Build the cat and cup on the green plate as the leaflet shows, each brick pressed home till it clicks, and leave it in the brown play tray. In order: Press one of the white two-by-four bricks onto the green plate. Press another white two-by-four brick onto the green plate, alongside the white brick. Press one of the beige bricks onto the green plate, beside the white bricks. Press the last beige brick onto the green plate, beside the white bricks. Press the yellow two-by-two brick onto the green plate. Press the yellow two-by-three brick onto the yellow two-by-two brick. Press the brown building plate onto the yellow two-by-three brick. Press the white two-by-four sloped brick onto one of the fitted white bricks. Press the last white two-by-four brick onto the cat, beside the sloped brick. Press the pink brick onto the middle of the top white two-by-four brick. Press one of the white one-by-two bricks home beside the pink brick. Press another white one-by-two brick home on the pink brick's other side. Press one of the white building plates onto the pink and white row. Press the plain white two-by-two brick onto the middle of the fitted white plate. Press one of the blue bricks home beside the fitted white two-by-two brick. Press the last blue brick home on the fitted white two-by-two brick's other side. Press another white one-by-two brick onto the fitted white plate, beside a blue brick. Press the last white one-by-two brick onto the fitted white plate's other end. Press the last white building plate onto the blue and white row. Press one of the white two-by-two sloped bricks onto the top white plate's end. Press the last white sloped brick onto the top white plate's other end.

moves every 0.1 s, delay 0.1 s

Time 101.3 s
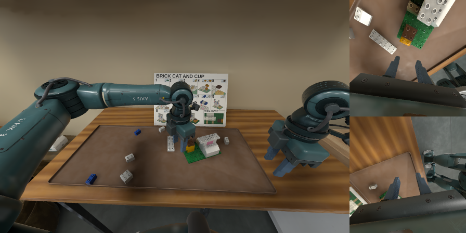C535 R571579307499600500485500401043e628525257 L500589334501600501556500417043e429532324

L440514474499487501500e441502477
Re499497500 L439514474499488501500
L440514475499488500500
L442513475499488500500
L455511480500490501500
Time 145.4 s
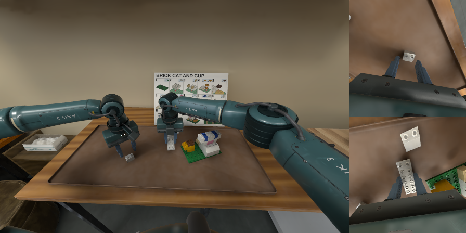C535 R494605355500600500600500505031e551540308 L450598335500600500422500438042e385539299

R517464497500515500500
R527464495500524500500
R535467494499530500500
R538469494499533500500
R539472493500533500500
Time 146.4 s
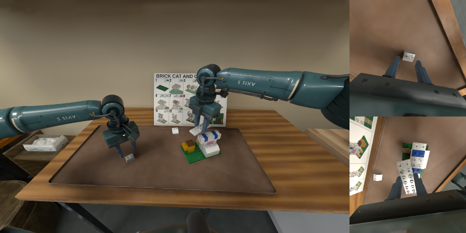C535 R527580350499600500557501418031e583522301 L450599335500600500422500438042e385540299

R520501496500518499500
R511501498500511500500
R506501499500506500500
R503501500
hold
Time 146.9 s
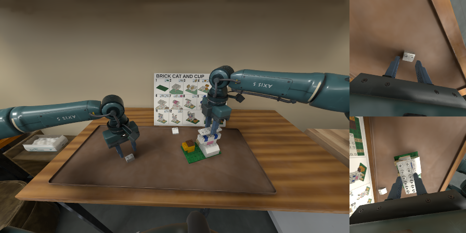C534 R535581348500600500534500406031e591522297 L450599335500600500422500438042e385540299

hold
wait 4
R500504499500501501500 L499507499
R500507499 L499514499
R501508500500501501500e502501499 L499518499
R501507500 L500516500
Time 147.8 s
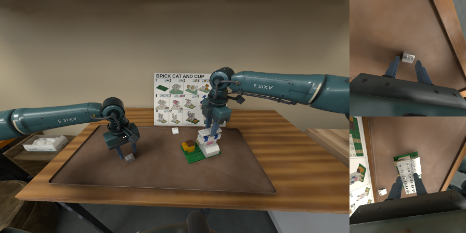C534 R536582348499600500534500406031e592523297 L450602335500600500422500438042e385541299

R500506500 L500511500
R500505500 L500505500
R500503500
hold
hold
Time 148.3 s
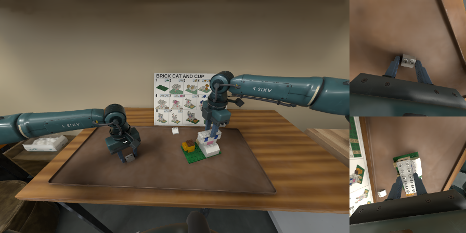C534 R536585348499600500533500406031e592523297 L450607335500600500422500438042e385543299

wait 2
R500501499 L500500500500500500460
R501500499 L500500500500500500460
L500500500500500500460
R501502500 L500500500500500500467
R500505500
R499509500
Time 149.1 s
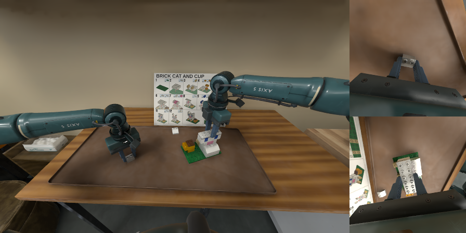C534 R536585348499600500533500406031e592523297 L450607335500600500422500438031e385543299

R499514500
R499518500
R499518500
hold
R500508500
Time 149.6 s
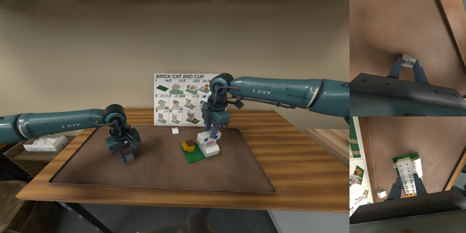C534 R536586348499600501533501406031e592524298 L450607335500600500422500438031e385543300

R500501500
R499500500
hold
hold
R500500500500500500510
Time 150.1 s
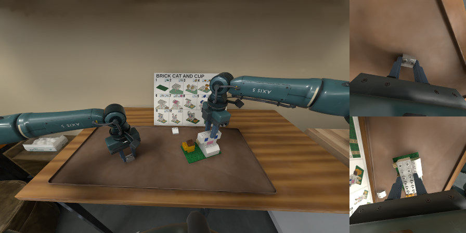C534 R536586348499600500533500406031e592524297 L450607335500600500422500438031e385543299

R500500500500500500509
hold
hold
L500494500
L500484500
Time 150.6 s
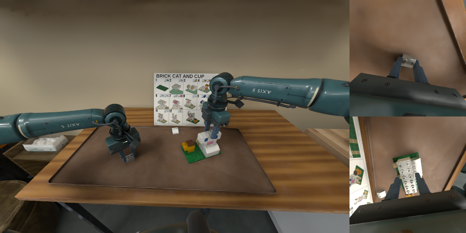C534 R536586348499600500533501406040e592524297 L450607335500600500422500438031e385543299

R500494499 L507476501500497500500
R500485499 L520473503500492500500
R507479495 L535475507500487500500
R519480486 L549479509500481500500
R531483476500500500540 L558482510500478501500e548487536
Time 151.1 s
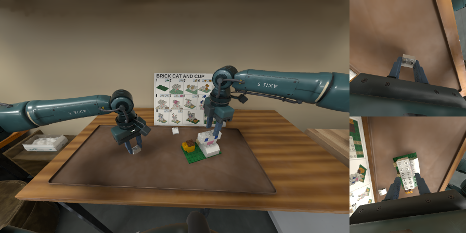C535 R538579346499600500533501406040e593521296 L461594337500600500432500427031e391539304

R540487469 L561482510501477501500
R544489466e540495464 L560482510501477500500
R545489465e538496460 L560482510501477499500
R545489465 L560483510501477499500
R546489465499500499500 L560483511501477500500
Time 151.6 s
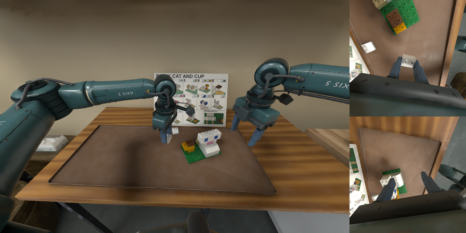C534 R560572329499600501533501406074e613518279 L494584343500600499468499405031e419532321

R540490469 L561483511501477500500
R529493477 L561485511502477500500
R519495485 L561490511502477499500
R512497492 L563497512501476499500
R506499496 L555500510501479499500
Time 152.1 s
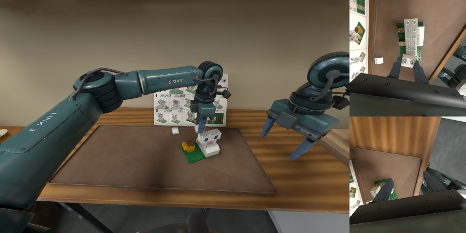C534 R577568316500600500533500406080e626522261 L527577348500600499512499401031e454527324

L540501507501485499500
L524501506502491499500
L513501505501495500500
L507501502500497500500
hold
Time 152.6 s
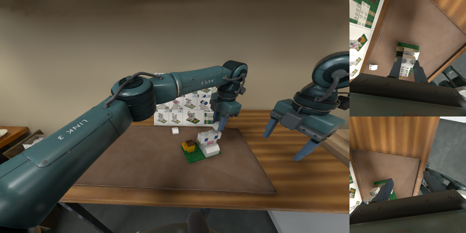C535 R578568316500600500533500406080e626522259 L543577351500600500533500405031e477528317

hold
L499500501
hold
hold
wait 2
L500504500500500499500
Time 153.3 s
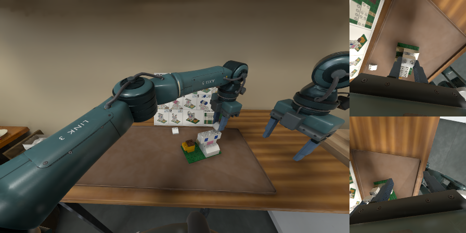C534 R578568316500600500533500406080e626522259 L543577352500600500533500406031e478528316

L499509501499499498500
L499510501
L500507500
L501506500
L500505500
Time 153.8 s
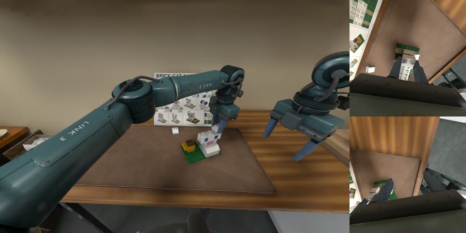C535 R578568316500600500533500406080e626522259 L543581352502600499534498406031e476530318

L500503500
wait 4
L500500500
L499500499
hold
L499502499
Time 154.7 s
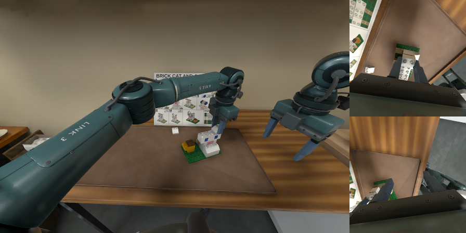C535 R578568316500600500533500406080e626522259 L543582352502600499534498406031e476531318

L500506500
L500510500
L500510500
hold
L500505501
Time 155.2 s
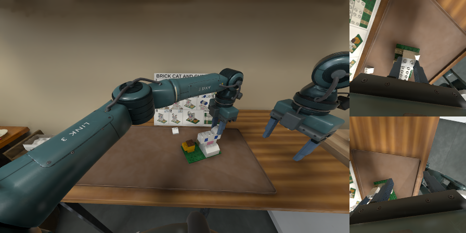C534 R578568316500600500533500406080e627522259 L543583352502600499534498406031e476532318

L500502501
L500501501
hold
hold
L500501500500500500510
L500501500500500500509
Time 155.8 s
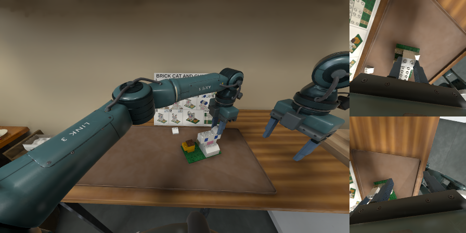C534 R578568316500600500533500406080e626522259 L543583352502600499534498406031e476531318

hold
hold
hold
hold
L500494500
L500484500
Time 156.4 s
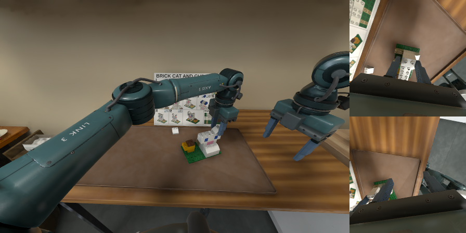C535 R578568316500600500533500406080e626522259 L543583351502600499534498406040e476532318

L497478502500503500500
L491477505500510500500
L484485510500518500503
L476498514500527501500
L472509516500531501500
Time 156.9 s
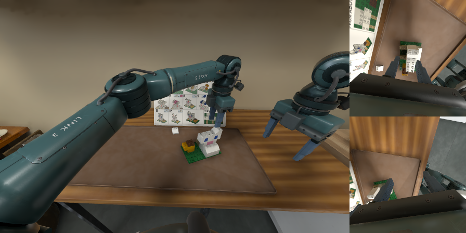C534 R578568316500600500533500406080e626522259 L538574354502600499515499401043e473527318

L471513517500533501500
L472515517500533500500
L472518516499533500500
L471521517500533501500
L472521517500533500500
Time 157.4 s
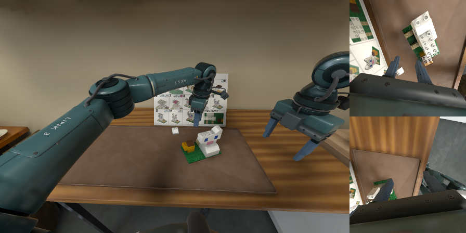C534 R578568316500600500533500406080e626522259 L522582363501600499455499411043e461531323

L472520516500533500500
L472520516500533500500
L472521517500534500500
L472521517500533500500
L476518515500529500500
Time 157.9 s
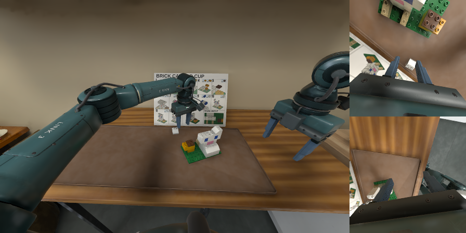C534 R578568316500600500533500406080e626522259 L507593372500600500411500453043e450537325

L482513511500522500500
L488509507500514500500
L493505504500508500500
L496503502500504500500
hold
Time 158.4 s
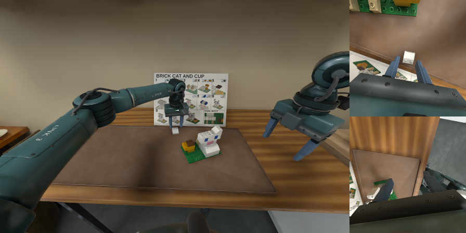C535 R578568316500600500533500406080e626522259 L499599377501600500402501482043e445541325

L500500500
hold
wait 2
L499507500500499500500
L499514499500497501500
L499518499
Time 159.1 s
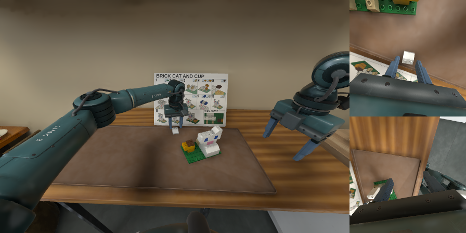C534 R578568316500600500533500406080e626522259 L499601377500600500402500481043e444541326

L500516500
L500512500
L500506500500500499460
L500502500500500499460
L500501500500500500460
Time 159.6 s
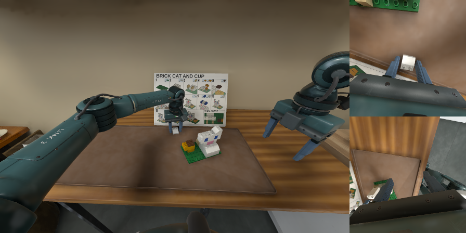C535 R578568316500600500533500406080e626522259 L499607376500600500402500480037e445545325

L500500500500500500467
hold
hold
L500498500
L500490500
L501480499500499500500
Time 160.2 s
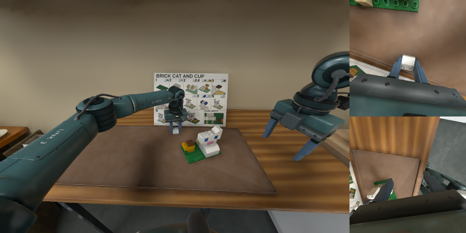C534 R578568316500600500533500406080e626522259 L499607376500600500402500480031e444545325

L504474495500493500500
L508473490500486501500
L513476486500477501500
L517479482500471500500
L519481480501468500500
